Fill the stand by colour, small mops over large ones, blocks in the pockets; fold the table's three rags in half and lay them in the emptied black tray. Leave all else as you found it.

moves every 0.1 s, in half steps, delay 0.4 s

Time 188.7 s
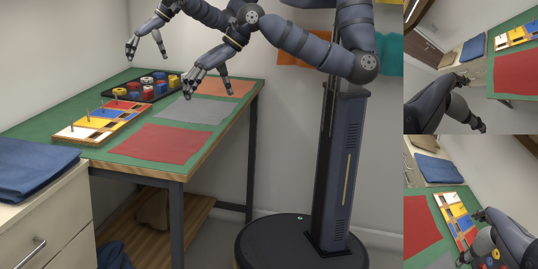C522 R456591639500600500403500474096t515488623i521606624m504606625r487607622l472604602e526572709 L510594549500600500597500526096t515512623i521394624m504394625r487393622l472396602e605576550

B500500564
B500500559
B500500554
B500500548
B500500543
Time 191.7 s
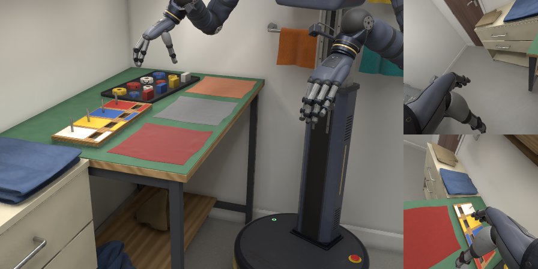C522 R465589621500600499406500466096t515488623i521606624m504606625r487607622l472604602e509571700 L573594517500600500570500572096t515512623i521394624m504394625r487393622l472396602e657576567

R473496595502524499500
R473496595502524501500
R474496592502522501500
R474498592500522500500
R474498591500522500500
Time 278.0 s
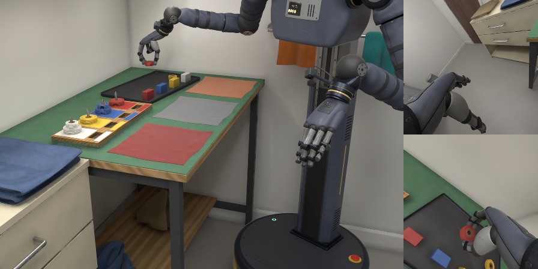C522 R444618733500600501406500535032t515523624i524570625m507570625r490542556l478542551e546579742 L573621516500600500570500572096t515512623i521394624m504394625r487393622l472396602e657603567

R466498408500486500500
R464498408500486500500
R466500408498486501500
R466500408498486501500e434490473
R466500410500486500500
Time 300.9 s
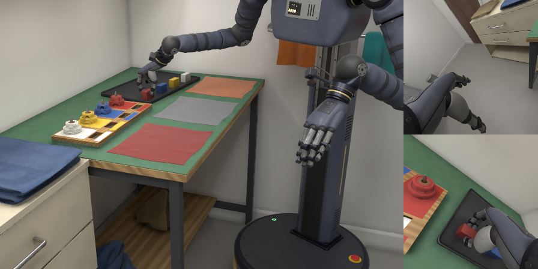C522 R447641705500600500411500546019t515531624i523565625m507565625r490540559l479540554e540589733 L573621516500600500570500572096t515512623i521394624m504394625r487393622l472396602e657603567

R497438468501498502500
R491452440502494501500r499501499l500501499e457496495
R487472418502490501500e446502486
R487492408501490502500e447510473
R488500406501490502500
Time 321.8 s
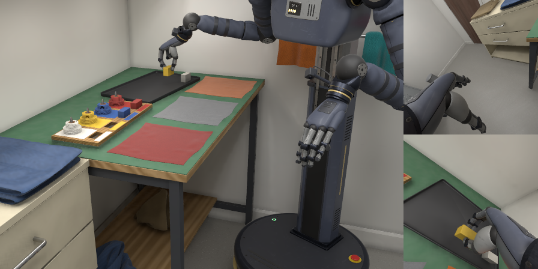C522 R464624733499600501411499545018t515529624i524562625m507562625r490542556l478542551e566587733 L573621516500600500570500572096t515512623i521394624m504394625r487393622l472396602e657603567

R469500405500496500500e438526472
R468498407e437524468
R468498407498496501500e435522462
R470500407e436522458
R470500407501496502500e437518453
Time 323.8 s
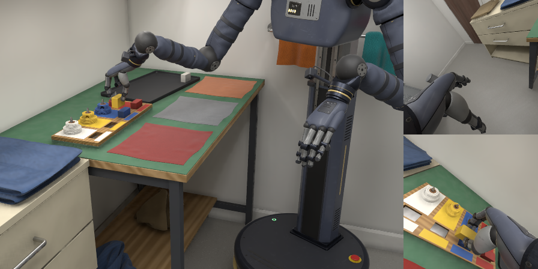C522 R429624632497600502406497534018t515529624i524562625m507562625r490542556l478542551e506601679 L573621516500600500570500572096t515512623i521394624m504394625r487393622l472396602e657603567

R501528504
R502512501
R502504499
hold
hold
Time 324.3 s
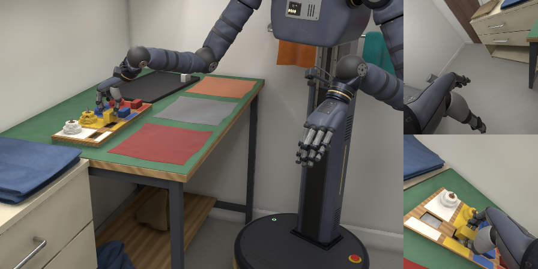C522 R425633620497600502406497533018t515529624i524562625m507562625r490542556l478542551e505601669 L573621516500600500570500572096t515512623i521394624m504394625r487393622l472396602e657603567

hold
R499502502499496498500
R499506502499492496500
R499510502
R499510502
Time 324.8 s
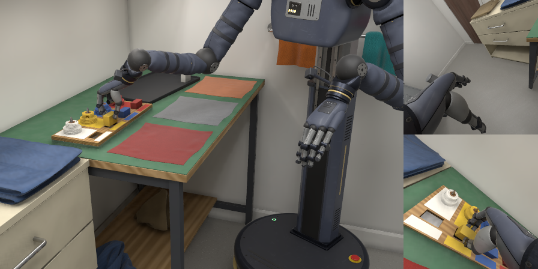C522 R425635620497600501406497533018t516529624i524563625m505562625r490543556l478542551e505601670 L573621516500600500570500572096t515512623i521394624m504394625r487393622l472396602e657603567

R500510500
R500510500
R500510500t501521493i498490497m500491496
R500508500
hold
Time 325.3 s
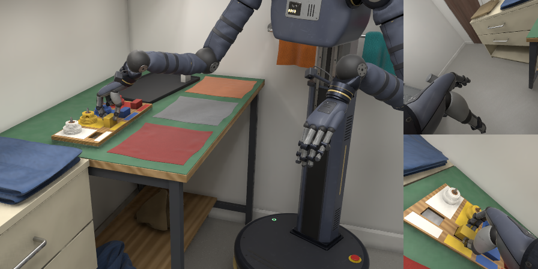C522 R425637621499600501405498530018t516529624i524563625m505562625r490543556l478542551e505601671 L573621516500600500570500572096t515512623i521394624m504394625r487393622l472396602e657603567

hold
Rt501516495i499492497m500493497
Rt500505499i500497499m500497499
Rt500499500i500501500m500501500
Rt500498500i500502500m500502500
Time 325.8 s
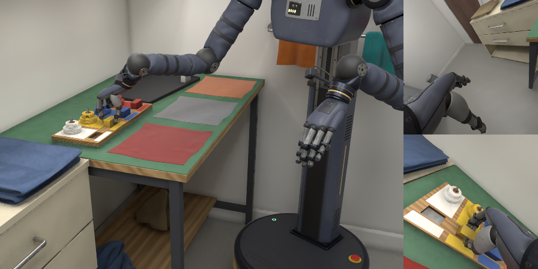C522 R425639621498600501405498530018t515529624i524563625m506562625r490543556l478542551e506601671 L573621516500600500570500572096t515512623i521394624m504394625r487393622l472396602e657603567

Rt500497500i500503500m500503500
Rt500496500i500504500m500504500
Rt500493500i500509500m500509500r500499502l501498502
Rr500498506l500499503
Rr500500505l500498505
Rr500499503
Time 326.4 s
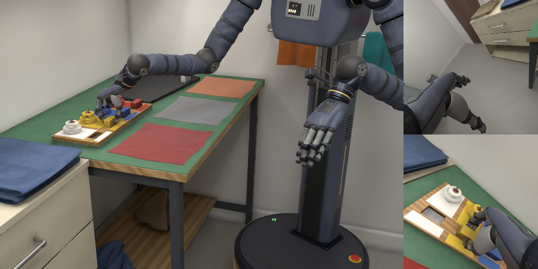C522 R425639621498600501405498530026t515525624i524567625m506566625r490543556l478542551e506601671 L573621516500600500570500572096t515512623i521394624m504394625r487393622l472396602e657603567

Rr500500502
Rr500500502l501500502
Rr500500502
Rr500500502l500500502
Rr500500502l500500502
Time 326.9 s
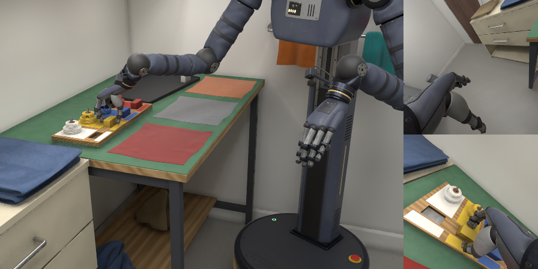C522 R425639621498600501405498530040t515519624i524574625m506574625r490541563l479539557e506601671 L573621516500600500570500572096t515512623i521394624m504394625r487393622l472396602e657603567

R500498500r500500502
R500484500r500499501
R501468502
R504448505
R506440515
R514452542e498498538
R524474570499502498500e512506563
R531488587499504498500
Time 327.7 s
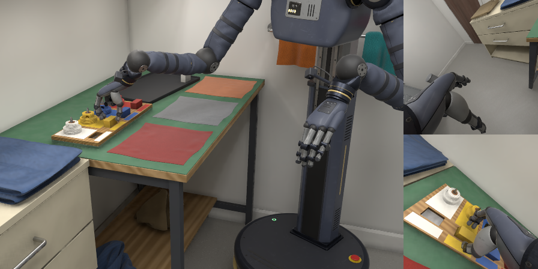C522 R425636621498600501405498530040t515519624i524574625m506574625r490540566l478539560e505601671 L573621516500600500570500572096t515512623i521394624m504394625r487393622l472396602e657603567

R534498592
R532502593500504500500
R532502593
R532502593
R534502592501504498500e546494576
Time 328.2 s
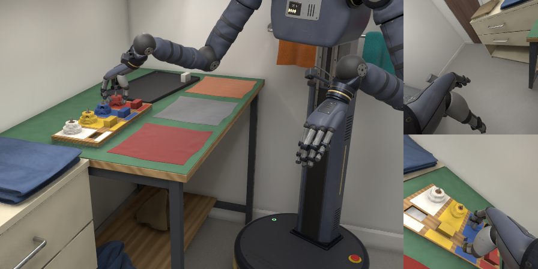C522 R430626634499600500405499531040t515519624i524574625m506574625r490540566l478539560e507602683 L573621516500600500570500572096t515512623i521394624m504394625r487393622l472396602e657603567

R532502593
R532502593500504500500
R532502593500504500500
R534502592
R534502592502502499500
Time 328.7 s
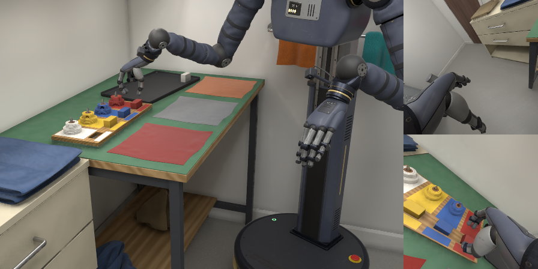C522 R439626659499600500406499534040t515519624i524574625m506574625r490540566l478539560e520603704 L573621516500600500570500572096t515512623i521394624m504394625r487393622l472396602e657603567

R534502592502504499500e565476552
R532502593500504500500e564474549
R532502593500504500500e566474542
R532502593e566472533
R532502591500502500500e564470530
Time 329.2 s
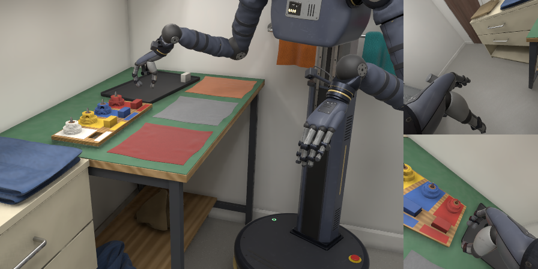C522 R449626685499600500407499536040t515519624i524574625m506574625r490540566l478539560e537599720 L573621516500600500570500572096t515512623i521394624m504394625r487393622l472396602e657603567

R534502592500504500500e561468526
R534502592
R532502593500504500500
R532504593
R532502593502504499500e545478506
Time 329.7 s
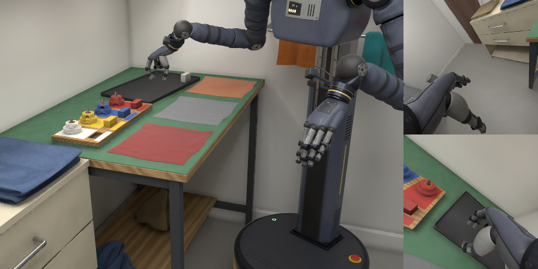C522 R458627710499600500408499539040t515519624i524574625m506574625r490540566l478539560e555591731 L573621516500600500570500572096t515512623i521394624m504394625r487393622l472396602e657603567

R532502593502504499500e539494491
R532502593e534508480
R534502592500502500500e528500490
R534502590500504500500
R532502591500504500500
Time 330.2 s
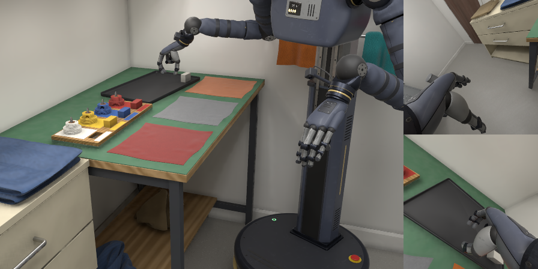C522 R467628735500600500409499542040t515519624i524574625m506574625r490540566l478539560e570583735 L573621516500600500570500572096t515512623i521394624m504394625r487393622l472396602e657603567

R530504583500504500500
R524508572
R518522549502502499500
R510536528
R506540513
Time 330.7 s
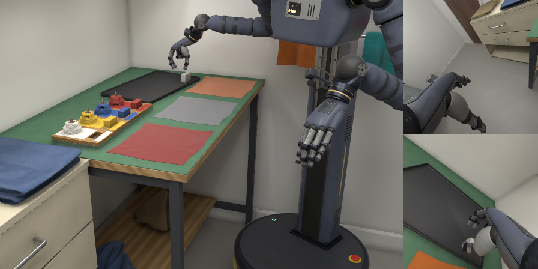C522 R476628760500600500411500545040t515519624i524574625m506574625r490540566l478539560e577580735 L573621516500600500570500572096t515512623i521394624m504394625r487393622l472396602e657603567

R501536504
R500532500
R499526498
R499514498
hold
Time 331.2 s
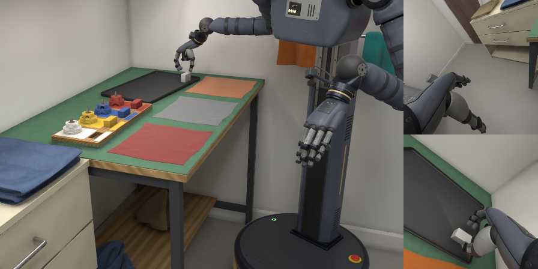C522 R481635772500600501411500546040t515519624i524574625m506574625r490540566l478539560e578579736 L573621516500600500570500572096t515512623i521394624m504394625r487393622l472396602e657603567

hold
Rt500504500i500496500m501496500
Rt500505500i500495500m501495500
Ri500495500m500495500
Rt500504500i500495500m500495500
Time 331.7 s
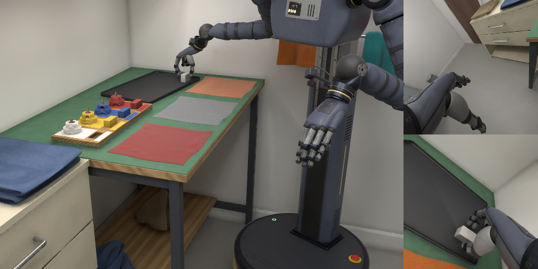C522 R481640772500600501411500546040t515519624i524574625m506574625r490540566l478539560e577581734 L573621516500600500570500572096t515512623i521394624m504394625r487393622l472396602e657603567

Rt500504500i500495500m500495500
Ri500495500m500495500
Rt500504500i500495500m500495500
Rt500504500i500495500m500495500
Rt500501500i499499500m500499500
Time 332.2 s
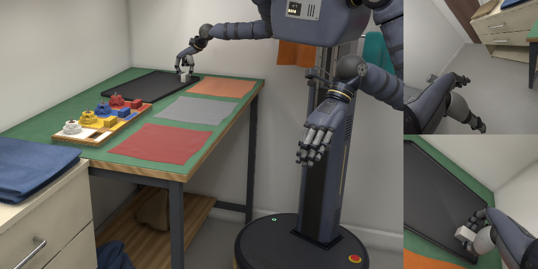C522 R481640772500600501411500546027t515525624i524567625m506567625r490540566l478539560e577581734 L573621516500600500570500572096t515512623i521394624m504394625r487393622l472396602e657603567

Rt500509498i499497499m500497498r500500499l500500499
Rt501518494i499493497m499493496r500500497l501500497
Rt502522493i499490497m499491496
Rr500500497l501501497
Ri498489497m500489496r500500497
Rl500500498
Rr500500497l500500498
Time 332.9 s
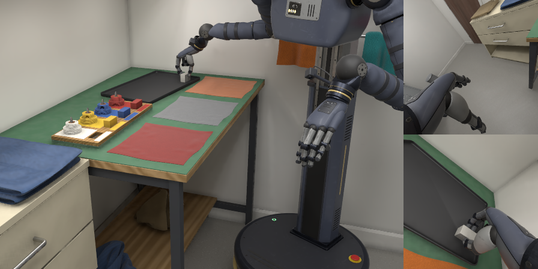C522 R481640772500600501411500546019t515528624i524563625m506563625r490540565l479539558e577581734 L573621516500600500570500572096t515512623i521394624m504394625r487393622l472396602e657603567

hold
R500498500t502521493r500501497l500501498
R500484500
R500466500
R500444500r500501499l500501498
R498430494e505488505
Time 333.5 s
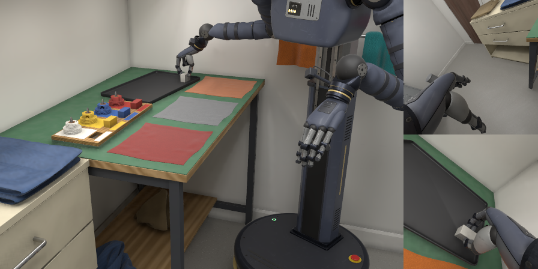C522 R481640772500600501411500546018t515529624i524562625m507562625r490540559l479540554e577581734 L573621516500600500570500572096t515512623i521394624m504394625r487393622l472396602e657603567

R488438466e497512490
R478456436500498500500r499501499e492522486
R470476415
R466492408500498500500
R465500404
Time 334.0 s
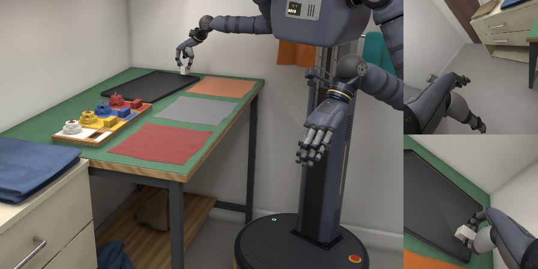C522 R480629772500600501411500546018t515529624i524562626m507562625r490541557l478542551e578578736 L573621516500600500570500572096t515512623i521394624m504394625r487393622l472396602e657603567

R467500403498496501500
R467500403
R467500405500498500500
R467500405500498500500
R467500405500496500500
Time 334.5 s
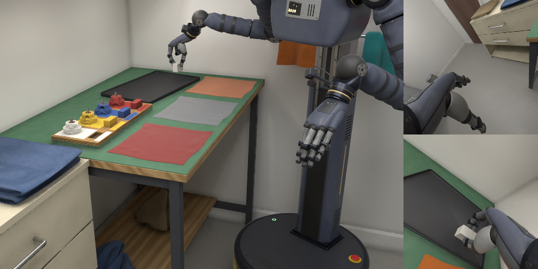C522 R473623750500600501411499545018t515529624i524562626m507562625r490542556l478542551e574585731 L573621516500600500570500572096t515512623i521394624m504394625r487393622l472396602e657603567

R467500403
R467500403500498500500
R467498405500498500500e441524475
R467498405500496500500e440522473
R467500405e438522465
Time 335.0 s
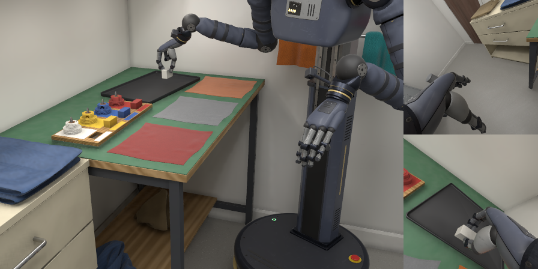C522 R462623721499600501409499542018t515529624i524562626m507562625r490542556l478542551e561596724 L573621516500600500570500572096t515512623i521394624m504394625r487393622l472396602e657603567

R467500403e437522460
R467500403498498501500e436520456
R467500405
R467500405500496500500
R467498405
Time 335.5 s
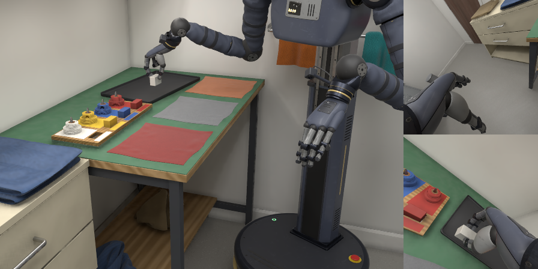C522 R454623698499600502408499540018t515529624i524562626m507562625r490542556l478542551e548601718 L573621516500600500570500572096t515512623i521394624m504394625r487393622l472396602e657603567

R467498405
R467500403500498500500
R467500403500496500500
R467500405
R469500405499498502500e454492434
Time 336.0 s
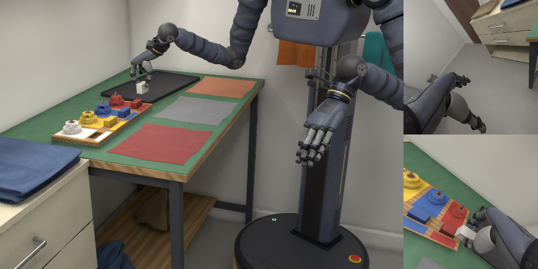C522 R444624672499600501408498538018t515529624i524562626m507562625r490542556l478542551e530606704 L573621516500600500570500572096t515512623i521394624m504394625r487393622l472396602e657603567

R468498403499496502500
R467498405
R467500405
R467500405500498500500
R467498405500496500500
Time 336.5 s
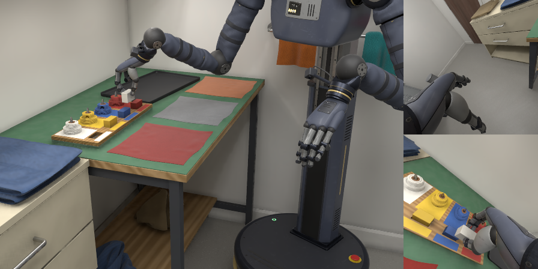C522 R435624646499600502407498537018t515529624i524562626m507562625r490542556l478542551e516606685 L573621516500600500570500572096t515512623i521394624m504394625r487393622l472396602e657603567

R467498405
R467500405499498502500
R470506407499498502500e467458434
R472514416e469456442
R481532447500498500500
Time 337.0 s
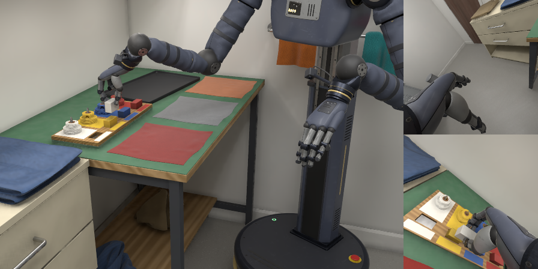C522 R426624620499600502406498534018t515529624i524562626m507562625r490542556l478542551e506600664 L573621516500600500570500572096t515512623i521394624m504394625r487393622l472396602e657603567

R493550477
R499546496
R501530504
R501516502
hold
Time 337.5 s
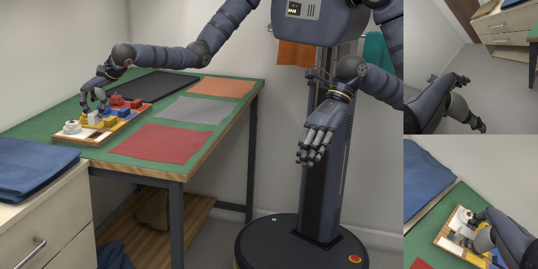C522 R418627597498600502405498532018t515529624i524562626m507562625r490542556l478542551e498590647 L573621516500600500570500572096t515512623i521394624m504394625r487393622l472396602e657603567

hold
hold
hold
R501502502499502502500
R501506502499504504500
